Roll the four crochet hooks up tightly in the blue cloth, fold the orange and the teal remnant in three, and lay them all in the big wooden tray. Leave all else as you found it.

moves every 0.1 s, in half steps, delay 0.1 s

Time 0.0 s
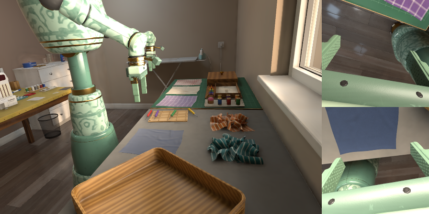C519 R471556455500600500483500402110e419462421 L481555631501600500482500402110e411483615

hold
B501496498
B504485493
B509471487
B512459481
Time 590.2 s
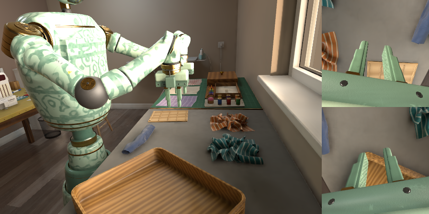C519 R502560432502599510597500476027e443531391 L513560473496599490405500533025e490528542

hold
hold
Re502492492
R500508500e505482478 L499508498e510492508
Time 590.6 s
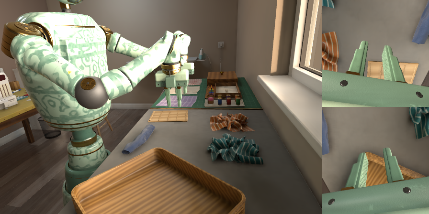C519 R502560432503599510597500476027e443532391 L513560473497599490405500533025e490529542

R500524500e509482466 L500524500e521488518
R499540498e510492463 L501540502e526494522
R499552498501500502500e510504468 L500552500501500502500e523506518
R500550500e510512475 L500548500e522514512
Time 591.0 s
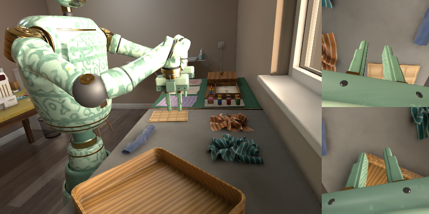C519 R502566432503599510597500476027e444529385 L513566473497599490405500533025e493528545

R500544500e512518481 L500544500e519520512
R500538500e510520482 L498538501e518522510
R498538501e511522484 L498538501e517522508
R498538501e511522484 L500538500e517522508
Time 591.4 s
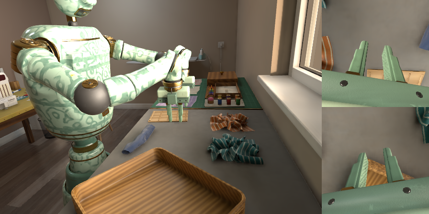C519 R502576432502599510597501476027e446533380 L514576473496599491405500533025e497532547

R500536500e511520484 L500536500e519520507
R500532500e513514483 L497532499e519516507
R497522499e513506483 L498522501e519508507
R497508499499500498500e509494487 L498508501499500498500e513496506
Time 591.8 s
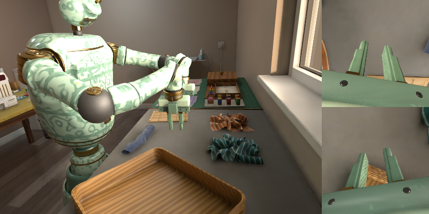C519 R502584432502599510597501476027e449537377 L513584473496599490405500533025e501536549

R498498501 L498498501e505492504
hold
hold
hold
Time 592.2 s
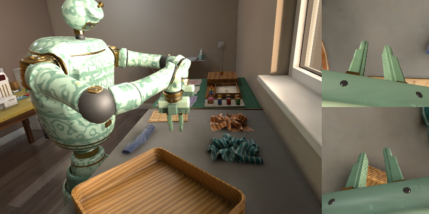C519 R502585432503599510597500476027e450536375 L513585473497599490406501533025e503535550

B500501501
B500506511
B500516528
B499524544
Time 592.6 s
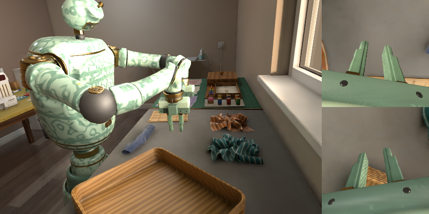C519 R503585433503599510597500478027e451536377 L514585475497599490405500532025e503535552

B499527549
B499523542
B499514525
hold
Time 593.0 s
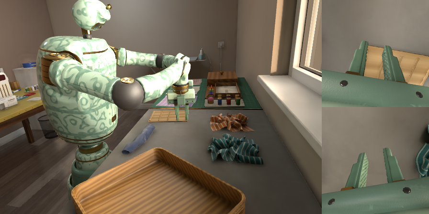C519 R512585460501600510600500491027e468536396 L517585502498599489402500519025e496535576

hold
hold
hold
hold
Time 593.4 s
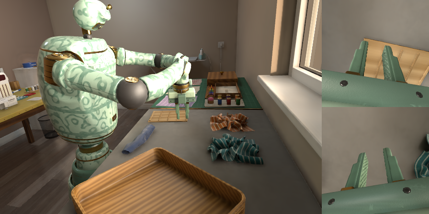C519 R512585462501599510600500492027e469536398 L517585504498599490402500518025e495535579

hold
hold
R510498505 L513498506500502500500
R524496511502500499500 L529498512
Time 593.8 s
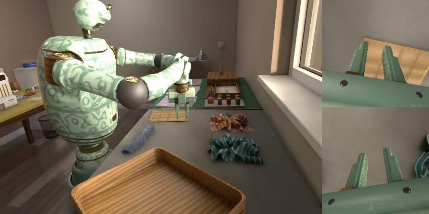C519 R512585462501599510600500492027e469536398 L517585505498599490402500518025e495535579

R540496518 L548496517497504499500
R551496520503502498500 L561496521497508499500
R555496524 L565496525499508498500
R555496524503500498500 L567496524499506498500
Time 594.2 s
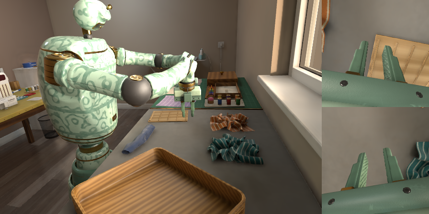C519 R520585466501599512600500491027e472536404 L527585508498599488402500521025e495535578

R554494525503500498500 L567494524499506498500
R554494522503500498500 L567494524497508499503
R555494524503502498500 L567494524497508499500
R555494524503502498500 L565496525499506498500
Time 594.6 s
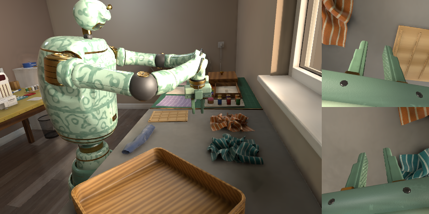C519 R532584471502599514600500491027e477535415 L541584513497599487404501526028e496535575

R549494521503500498500 L558496520499506498500
R541496517502500496500 L548496517499506498500
R532496513502502496500 L537496514
R521496511 L527496509501502497500
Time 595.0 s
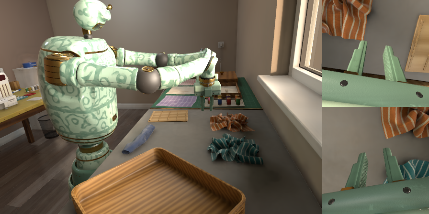C519 R543583475502599516600499491027e480533428 L554583518496599486405501531028e497533567

R510498505 L514496503
hold
hold
L498500501
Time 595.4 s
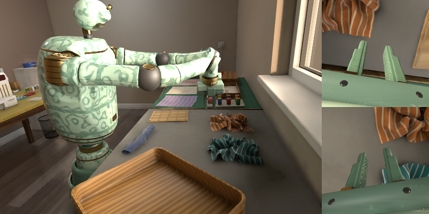C519 R546583477503598517599499490027e481532432 L558583519497599486405501532028e498532564

hold
hold
R498504501e500512500 L500504500
R500520500e503536501 L500520500e503532501
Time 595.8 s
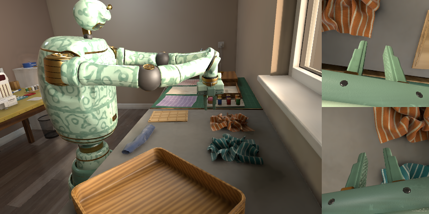C519 R546583477503598517599498490027e481532432 L558583519497599487405502532028e498532565

R500538500501500502500e505558497 L500538500e507558503
R500552500e507570493 L500552500499500503500e508568505
R500552500e508570490 L500552500e510566508
R498544501e511562488 L500542500e510558512
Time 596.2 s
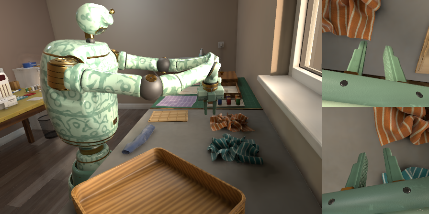C519 R546591477502598518599499490027e482543431 L558591519496599486405501532028e499543565

R498538501e512556485 L497536499e511554514
R498532501e512552485 L497532499e511548517
R497520499e513544483 L498520501501500497500e513540520
R497502499499500498500
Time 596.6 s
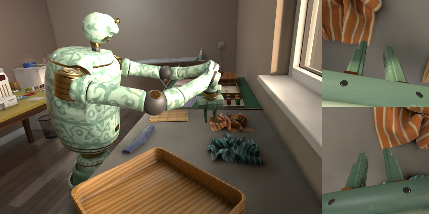C519 R546600477503598518599499490027e484556428 L558600519496599486405501532028e501555568

L497494499
hold
L497502499
hold
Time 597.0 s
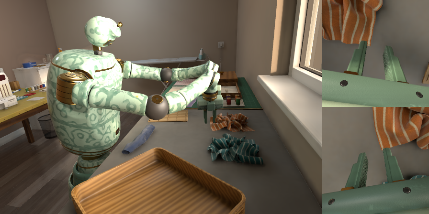C519 R546600477504598517599498490027e485558426 L558600519498599487405502532028e502557570

R501502502 L500502500
R502504503500498500500 L500502500
R505508504500496500500 L503508498
R508514505497494499500 L505514497
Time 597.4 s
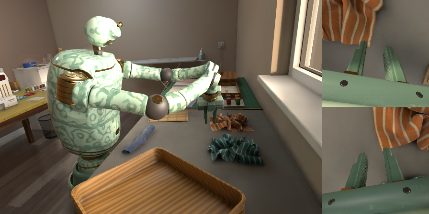C519 R546601477503598517600498490027e485558427 L558601519497599487405502532028e502557569

R509516504497492499500 L507518496
R509516504497492499500 L506518498502500499500
R507518503497494499500 L505518497
R506518501497494499500 L503518498
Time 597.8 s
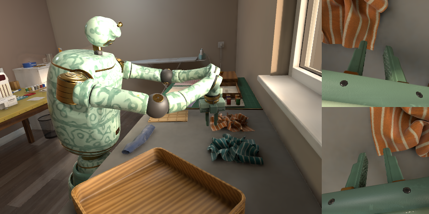C519 R548604478502599516600498496027e485558431 L560604518497599487405502532028e502558567

R503518501497494499500 L502518499
R503516501 L502518499
R500514500 L500514500
R500510500 L500510500
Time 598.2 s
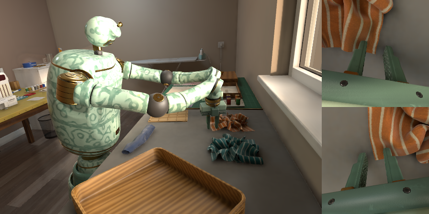C519 R549608478502599514600498499027e485559434 L561609518498599487405502532028e502560565

R499506498 L500506500
hold
R500500500
hold
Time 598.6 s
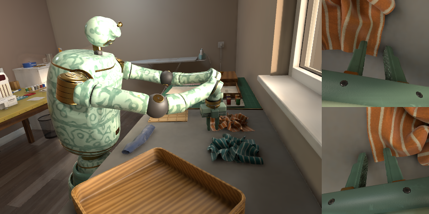C519 R549610478502599514600498499027e485560434 L561610518498599487405502532028e502561565

hold
R498500501
R498504501 L498502501
R501506502 L498504501
R501506502
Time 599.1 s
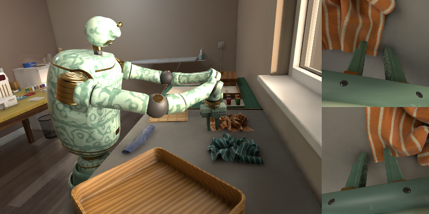C519 R549610478502599514600498499027e485560434 L561610518498599487405502532028e502561565

R500506500500500500496 L500504500500500500494
R502504499 L502504499
R503504501500500500495 L502502499500500500492
R503504501 L502504499
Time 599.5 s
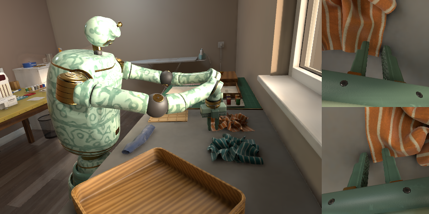C519 R550610478503599514600497499018e485560435 L561610518499599487405503532018e502561565

R503504501501500502495 L503504498501500502494
R504504500
R504502500500500500496 L503504498500502500497
R504502500 L504502500
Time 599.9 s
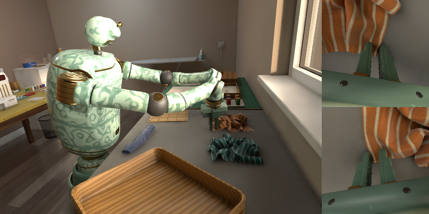C519 R551610478502599514600498499010e485559436 L561610517498599488405502532010e502561564

R504504500500500500497 L504504500500500500497
R506504498 L503504498
R503504498500500500495 L503502498500500500495
R503502498
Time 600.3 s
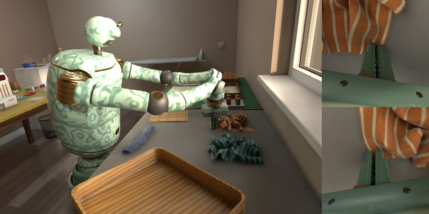C519 R551610478502599514600498499000e486558437 L562610517499599488405503532000e502560563

R502504499 L503504498
hold
L500502500
hold
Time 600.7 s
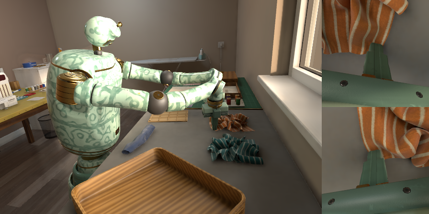C519 R552610478502599514600498499000e486558438 L563610517498599488405503532000e502560562

hold
L500504500
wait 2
R502500499 L500500500501500502500
R502496499498500501510 L500496500503500501510
R502490499497500502500 L502492499504500500500
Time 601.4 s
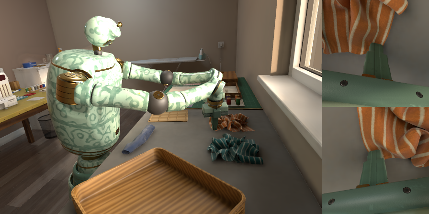C519 R552610478502599514600498499000e486558438 L563610517498599488405502532000e503560562

R500486500494500502522 L501488497506500501515
R500488500494500502500 L502488496506500501500
R504492500497502502507 L507490496504500500507
R504494500497500502500 L508494497503500501500
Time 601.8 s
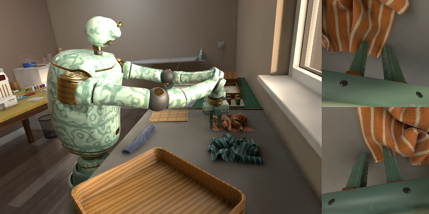C519 R552608478501599510600499499025e486555441 L563608517497600491405500532025e503558560

R503496501 L505496497503500501500
R502498499
hold
hold
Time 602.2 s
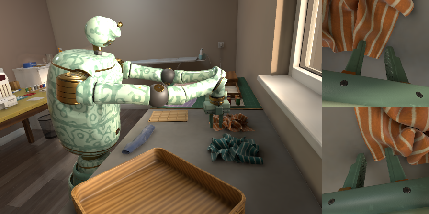C519 R553608478500600509600500500032e487552444 L565608516497600493405499532032e504556556

hold
hold
R503498501499498498500 L501498502499504498500
R507498500498494497500 L504498502500508496500
R510498501497490492500 L505500504498512494500
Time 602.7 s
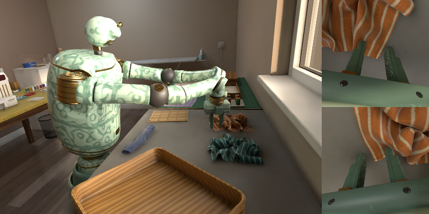C519 R554608478500600509600500500032e487552445 L565608516498600493406500533032e504556557

R511500498496488490500 L505500504497516492500
R509500499496488490500 L506498501498516489500
R506500501497488492500 L503498501498516489500
R503502501498492494500 L500502500498512494500
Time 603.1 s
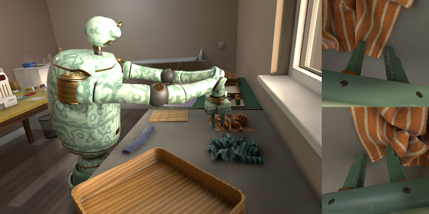C519 R556608478505600507599494508032e487552445 L566607517503600492410506543032e503558559

R500504500501496494500 L501506502498504497500
R500506500 L500506500498500497500
R499506498501500497500 L499506498
hold
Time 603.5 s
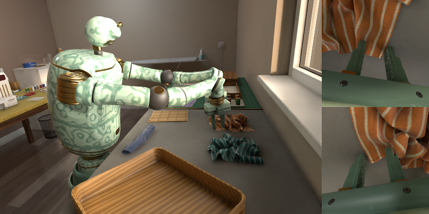C519 R557609478509599507599490512032e486555442 L567609517506599490412510547032e503559562

hold
hold
R498500501498500501500 L498500501
R498500501498498504500 L498500501501502502500
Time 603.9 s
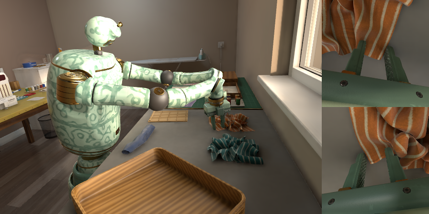C519 R556609478510599507599490512032e486555441 L567609517507599490412510547032e503560562

R500500500497498507500 L498500501504502502500
R500500500497498507500 L498500501504500502497
R500500500497498507500 L498500501504500502496
R497500499497498507500 L500500500504500502508
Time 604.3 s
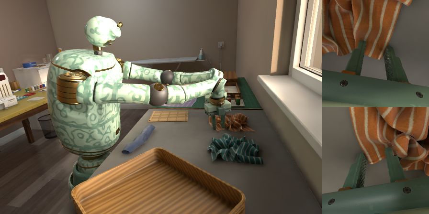C519 R557610478505600505599494514032e486552447 L567609517505600492413508548032e503559560

L500500500
R497500499
hold
hold
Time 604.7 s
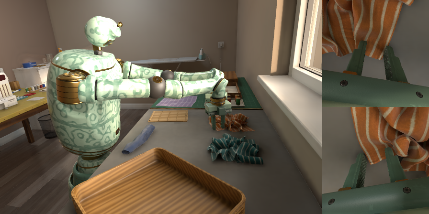C519 R556610478502600504599497515032e486547455 L567610517504600494412506548030e503559559

hold
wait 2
R497500499 L498502501
R497504499 L497506499
R499506498 L499508498
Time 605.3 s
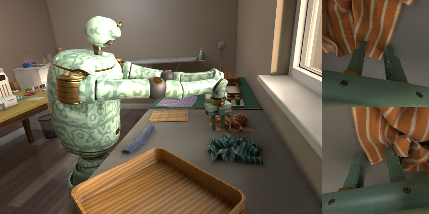C519 R556610478502600504599497515032e486548455 L567610517504600494413507548030e503559559

R500506500
R500506500500500500497
R500504500500500500508
L499506498
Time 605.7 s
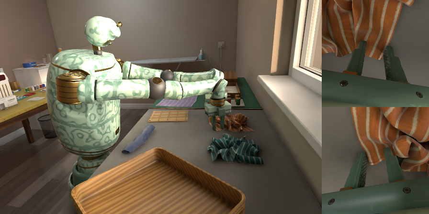C519 R556611478503600504599497515029e486548455 L567610517504600494413507548030e503559558

hold
R500504500500500500497 L500504500498500501497
hold
R499504503500500500493 L502504499500500500494
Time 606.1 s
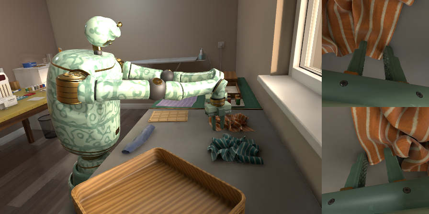C519 R556611478503600503599497515027e486549454 L567610517504600494413507548027e503559558

R498504501
R498504501501500502497 L501504497501500502496
L502504496
R496504500501500502495 L503504498500500500496
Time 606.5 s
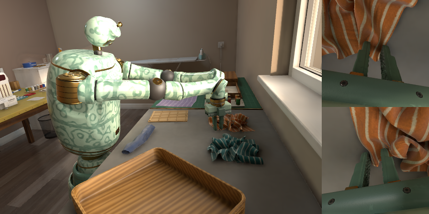C519 R556611478503600504599497514019e486548454 L567610517504600494413506548018e503558558

hold
R496504500500500500496 L502504499500500500496
hold
R496504498501500502497 L501506497500500500497
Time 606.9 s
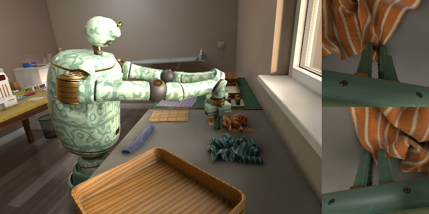C519 R556611478503600504599496514011e486550452 L568610517504600494413506548010e503558557

L502506499
R497506499498500501497 L502504499499500503497
hold
R496504500 L501504497500500500500
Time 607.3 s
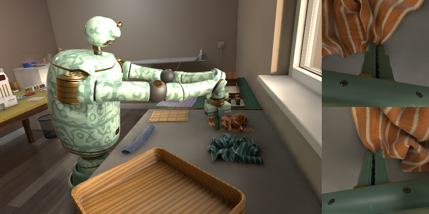C519 R555611478503600503599497515002e486550451 L568610516503600494413506548002e503557556

L501506497
R497506499
L500504500
R497504499501500502500
